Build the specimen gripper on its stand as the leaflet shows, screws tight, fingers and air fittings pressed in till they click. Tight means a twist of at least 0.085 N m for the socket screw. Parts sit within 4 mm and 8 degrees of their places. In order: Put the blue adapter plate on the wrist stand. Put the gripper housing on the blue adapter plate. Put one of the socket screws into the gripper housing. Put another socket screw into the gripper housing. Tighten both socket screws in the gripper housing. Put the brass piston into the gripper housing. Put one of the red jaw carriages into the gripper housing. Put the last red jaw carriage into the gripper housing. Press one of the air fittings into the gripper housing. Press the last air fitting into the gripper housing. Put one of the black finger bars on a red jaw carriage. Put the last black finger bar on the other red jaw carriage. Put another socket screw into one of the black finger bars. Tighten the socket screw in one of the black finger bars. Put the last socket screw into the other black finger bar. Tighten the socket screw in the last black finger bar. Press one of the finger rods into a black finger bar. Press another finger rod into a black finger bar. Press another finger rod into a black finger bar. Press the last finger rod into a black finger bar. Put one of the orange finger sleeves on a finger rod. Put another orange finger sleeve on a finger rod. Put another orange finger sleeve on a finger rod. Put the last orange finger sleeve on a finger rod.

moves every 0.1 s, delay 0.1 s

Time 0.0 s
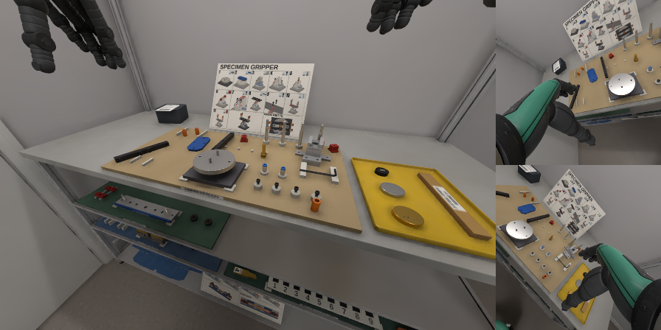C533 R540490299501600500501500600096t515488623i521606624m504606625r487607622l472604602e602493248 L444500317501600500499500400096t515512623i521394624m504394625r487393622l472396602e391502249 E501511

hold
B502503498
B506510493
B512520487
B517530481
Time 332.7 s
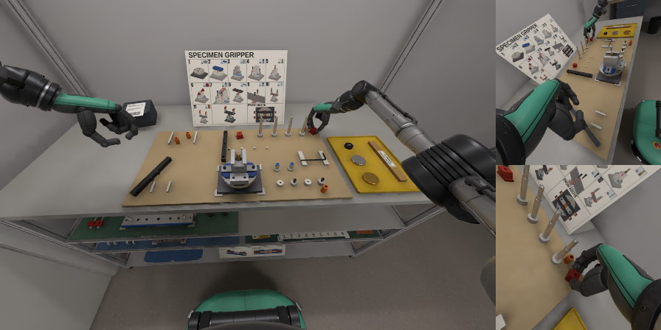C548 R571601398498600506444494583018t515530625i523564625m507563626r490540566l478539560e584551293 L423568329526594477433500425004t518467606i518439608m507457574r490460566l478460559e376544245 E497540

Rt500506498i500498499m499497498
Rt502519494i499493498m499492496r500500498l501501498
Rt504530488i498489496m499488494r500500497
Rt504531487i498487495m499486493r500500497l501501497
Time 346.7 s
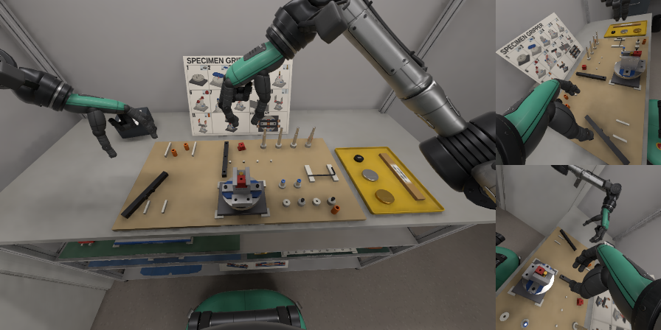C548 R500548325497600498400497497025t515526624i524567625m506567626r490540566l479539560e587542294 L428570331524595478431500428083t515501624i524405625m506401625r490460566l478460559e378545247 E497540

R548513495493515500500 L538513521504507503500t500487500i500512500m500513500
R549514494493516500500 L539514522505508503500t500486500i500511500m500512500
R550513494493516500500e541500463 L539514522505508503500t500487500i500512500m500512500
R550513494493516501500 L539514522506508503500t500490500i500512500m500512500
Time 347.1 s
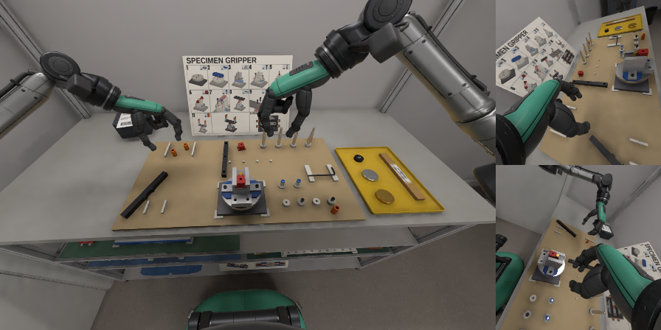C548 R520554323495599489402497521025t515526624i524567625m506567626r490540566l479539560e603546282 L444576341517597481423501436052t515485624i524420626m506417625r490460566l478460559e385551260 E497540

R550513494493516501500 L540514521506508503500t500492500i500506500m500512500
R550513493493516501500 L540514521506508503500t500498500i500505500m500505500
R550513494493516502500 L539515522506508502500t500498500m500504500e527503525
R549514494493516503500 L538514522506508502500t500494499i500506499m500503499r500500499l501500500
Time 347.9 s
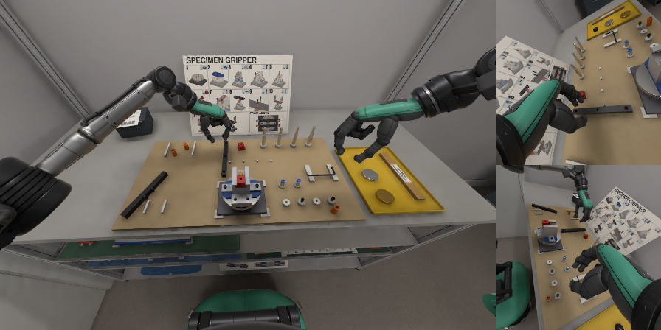C548 R561565318479595477422498563025t515526624i524567625m506567626r490540566l479539560e627534243 L477589361507600493410503457025t515472624i524433625m506432625r490460566l479460559e410556283 E497540

R512503499 L536514521506507501500i500498500
R504501500499501500500 L532514519505507501500
L522513514504505501500
L511512507
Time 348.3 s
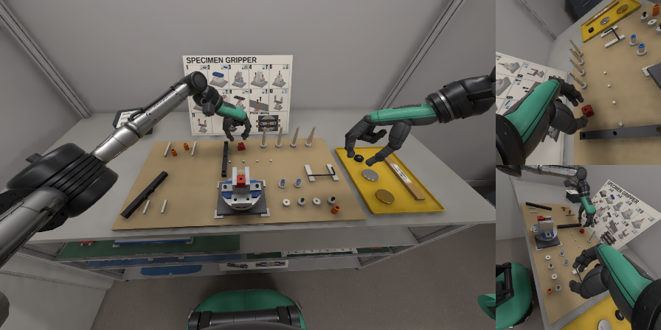C548 R566566317477594475426499567025t515526624i524567625m506567626r490540566l479539560e628530238 L492595369504600499405504468029t515475624i524431625m506431625r490460566l479460559e427555290 E497540

L503507502502500500500
L500503501
R499500499
hold
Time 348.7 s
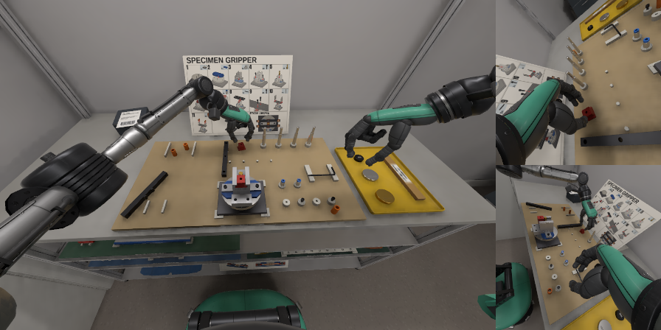C548 R566566317477594475426499567025t515526624i524567625m506567626r490540566l479539560e628530238 L494598371504600501405504468029t515475624i524431625m506431626r490460566l479460559e431555291 E497540

hold
L500499499
L500503499500501500500
L499509500
L500513500500501500500
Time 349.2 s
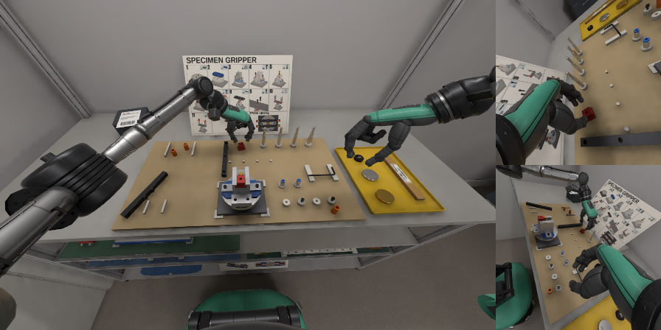C548 R566566317477594475426499567025t515526624i524567625m506567626r490540566l479539560e628530238 L494598370504600501405504469029t515475624i524431625m506431625r490460566l479460559e431556291 E497540

L500513499
L500510499
hold
hold
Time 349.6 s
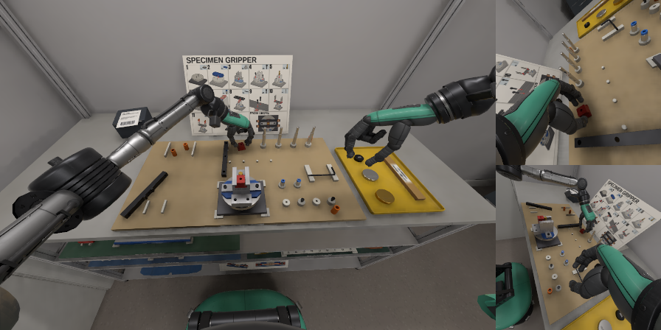C548 R566566317477594475426500567025t515526624i524567625m506567626r490540566l479539560e628530238 L493604370504600501405504470029t515475624i524431625m506431625r490460566l479460559e432558290 E497540

Lt500498500i500503500m500503500
Lt500496500i500505500m500505500
Li500505500m500506500
Lt500496500i500505500m500506500
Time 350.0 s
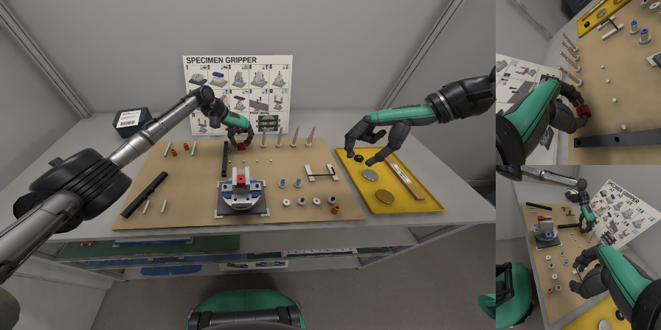C548 R566566317477594475426499567025t515526624i524567625m506567626r490540566l479539560e628530238 L494604370504600501405504470023t515473624i524435625m506435626r490460566l479460559e432558290 E497540

Li500505500m500506500
Lt500497501i500505500m500506500
Lt500496499i499502499m500503498r500500499
Lt501483495i499507497m500507496r500500497l500500499
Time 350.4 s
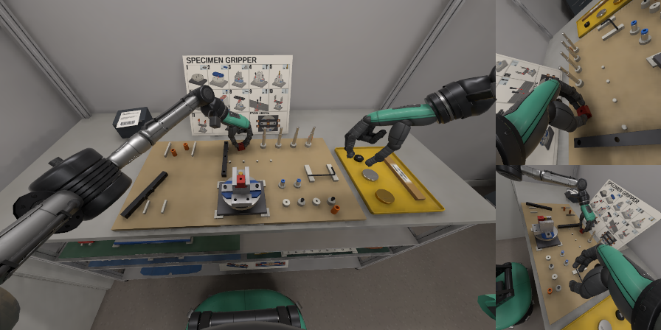C548 R566566317477594475426499567025t515526624i524567625m506567626r490540566l479539560e628530238 L494604370504600501405504470017t515472625i524439626m506440626r490460566l479460559e432558290 E497540

Lt503472489i498512495m499512493l500500497
Lt503470487i498514495m499514493r500500497
Lt503470488i497515495m499515493r500500497l501500498
Lr500500497l501499498
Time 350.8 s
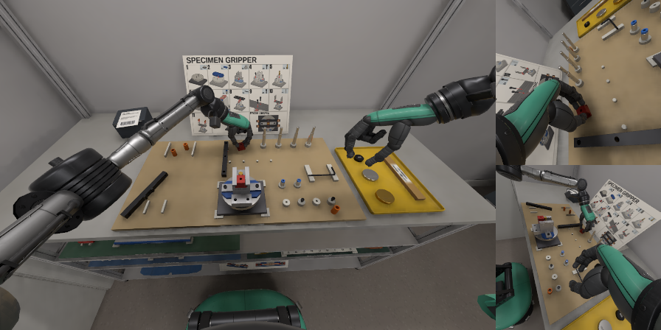C548 R566566317477594475426500567025t515526624i524567625m506567626r490540566l479539560e628530238 L494604370504600501405504470014t515469624i524439625m506440625r490460563l479460556e432558290 E497540

L500498500r500500497l501499498
L500494500i498515494r500500497l500500498
L500489500l500500498
L500487500r500499497l500500498
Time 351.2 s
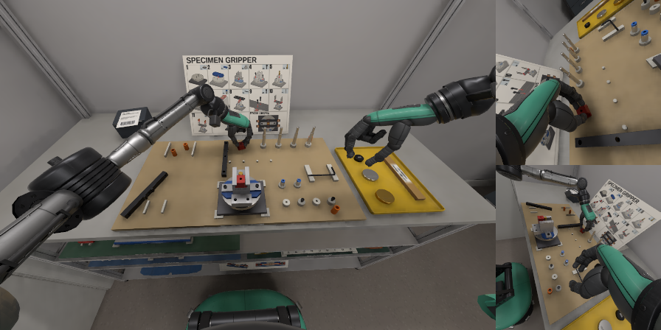C548 R566566317477594475426499567025t515526624i524567625m506567626r490540566l479539560e628530238 L494602370504600501405504470004t516462622i523444624m506444624r490460559l479460554e432557290 E497540

L500489500t502485493i499509497m499509497l500499498
L500493500
Lt499511505i500496502m501495504r500501509l500502507
Lt499507505i500500502m501499503
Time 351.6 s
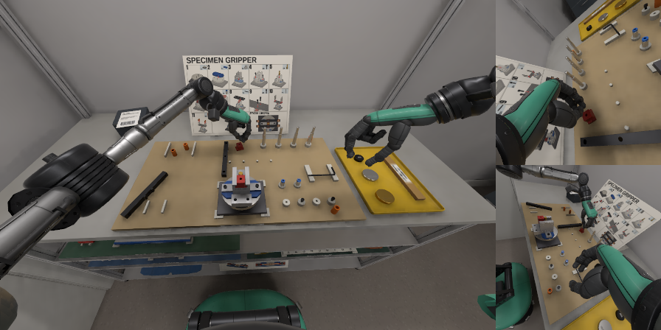C548 R566566317477594475426499567025t515526624i524567625m506567626r490540566l479539560e628530238 L493598370504600501405504470000t516453620i524447624m505451622r490459557l479459552e432556291 E497540

Lt499505504l500501506
Lt499502502i500500501m500497501
L500493500t500508500i500491500m500489500
L500484500t500514500i500485500m500483500
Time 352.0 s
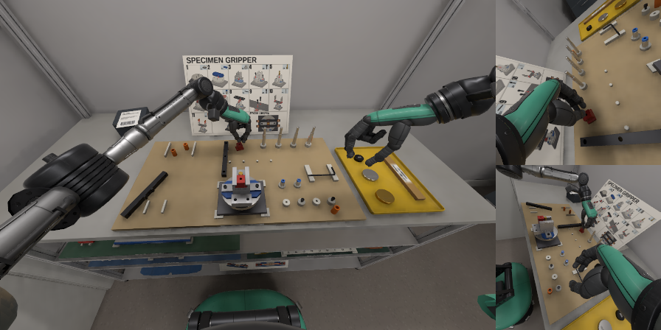C548 R566566317477594475426499567025t515526624i524567625m506567626r490540566l479539560e628530238 L493598370504600501405504470000t515461625i524446626m506447625r490460566l478461559e432556291 E497540

L500473500t500513500
L499465499t500508500
L500467499
L500475500
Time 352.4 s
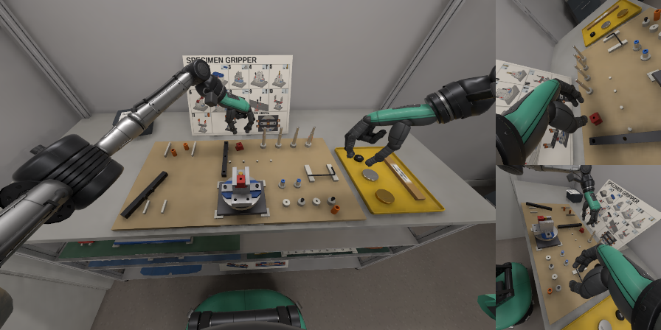C548 R566566317477594475426499567025t515526624i524567625m506567626r490540566l479539560e628530238 L493586370504600502405504470028t515474625i524432626m506432625r490460566l478461559e431552292 E497540

L500486500
L500494500
hold
hold
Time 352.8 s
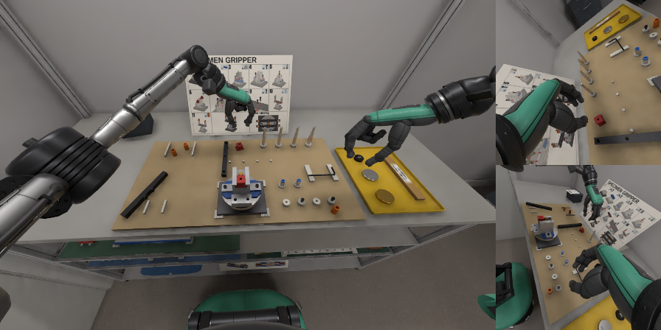C548 R566566317477594475426499567025t515526624i524567625m506567626r490540566l479539560e628530238 L493581370504600501405504470028t515475625i524432626m506432625r490460566l478461559e431549293 E497540

L499509499500499500500
L497519500500498500500
L495529500500497500500
L495533500500497500500
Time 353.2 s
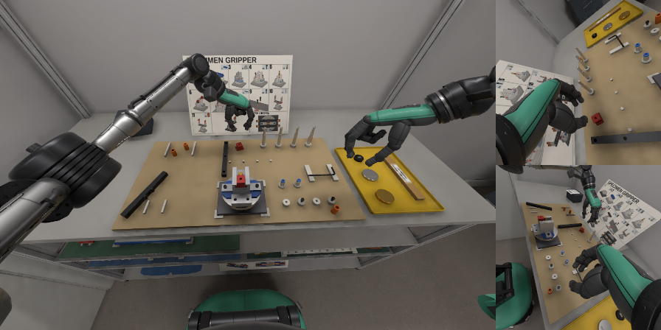C548 R566566317477594475426499567025t515526624i524567625m506567626r490540566l479539560e628530238 L493586371504600501405504468028t515475625i524432626m506432625r490460566l478461559e430551292 E497540

L497530500
L499521500
L500510499
hold
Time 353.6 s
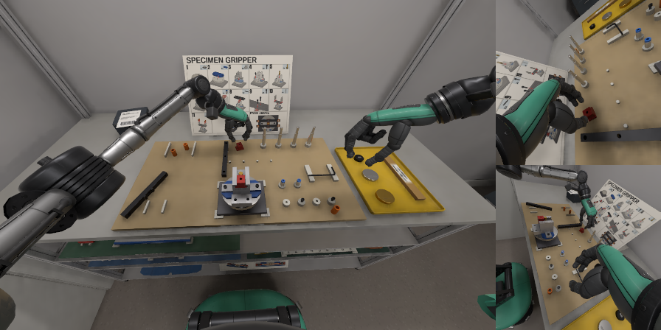C548 R566566317477594475426500567025t515526624i524567625m506567626r490540566l479539560e628530238 L492598370504600501406504466028t515475625i524432626m506432625r490460566l478461559e430557290 E497540

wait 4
L500499500
hold
hold
L500506500
L500512500e500502499
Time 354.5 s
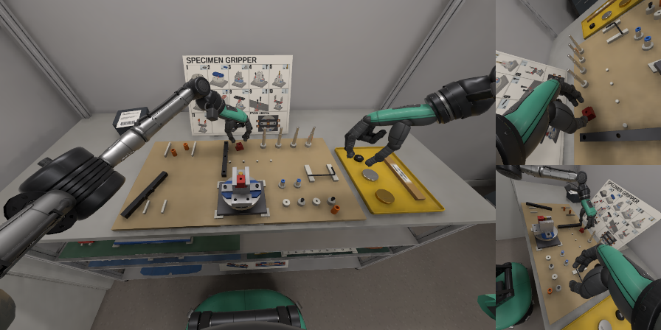C548 R566566317477594475426499567025t515526624i524567625m506567626r490540566l479539560e628530238 L492598370504600501406504466028t515475625i524432626m506432625r490460566l478461559e430557290 E497540

L500514500e500502499
L499512500
L500508499
hold
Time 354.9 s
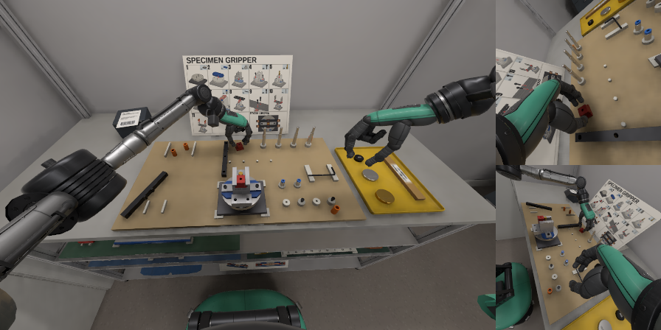C548 R566566317477594475426499567025t515526624i524567625m506567626r490540566l479539560e628530238 L492603370504600501406504466028t515475625i524432626m506432625r490460566l478461559e430558290 E497540

hold
Lt500496500i500504500m500503500
Lt500494500i500506500m500505500
Lt500494500i500506500
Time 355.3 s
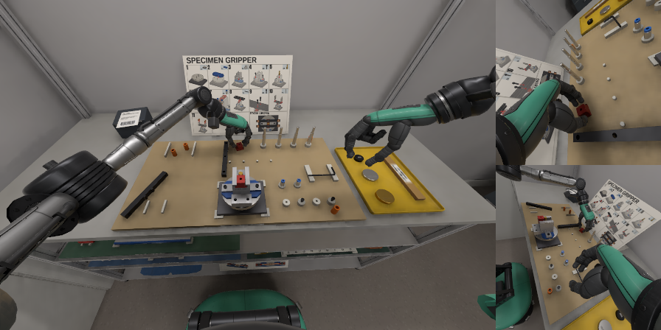C548 R566566317477594475426499567025t515526624i524567625m506567626r490540566l479539560e628530238 L492604370504600501406504466025t515473625i524434626m506433625r490460566l478461559e430559289 E497540

Lt500495500i500506500m500505500
Lt500500499i500502500m500505500
Lt500498499i499502499m500500499
Lt501488497i499506498m500503498r500499498l500500499
